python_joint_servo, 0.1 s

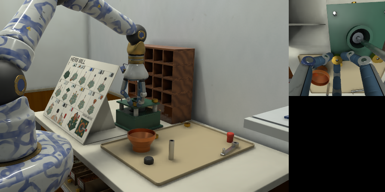R joints -45 41 -41 90 29 61 26, 543 153 941, 0 -1 -100, 87 -49 0, 21, tips 0 -18 147, 17 9 146, -15 9 146. Torso joints 527. Base. Camera -52 -717 1219, 57 79 -23, 81 -59 1
arm.servo_j([-0.790, 0.712, -0.712, 1.567, 0.505, 1.059, 0.459])
arm.gripper.move(0.021)
arm.move_thumb(0.000, -0.018, 0.147)
arm.move_index(0.017, 0.009, 0.146)
arm.move_middle(-0.015, 0.009, 0.146)
torso.move(0.527)
base.move(0.000, 0.000, 0.000)

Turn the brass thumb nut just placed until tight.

arm.servo_j([-0.854, 0.747, -0.815, 1.570, 0.583, 1.084, 0.912])
arm.gripper.move(0.005)
arm.move_thumb(0.000, -0.006, 0.141)
arm.move_index(0.002, 0.002, 0.138)
arm.move_middle(0.000, 0.000, 0.137)
